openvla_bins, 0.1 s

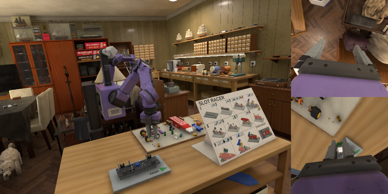R 36 194 805, 9 96 25, 93 1 -37, 21. L -137 -233 1830, 9 97 24, -39 -19 90, 94. Base. Camera 492, -9 -97 -24

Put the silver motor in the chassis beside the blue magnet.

122 130 118 129 142 132 42 128 128 128 128 128 128 255 128 128 128
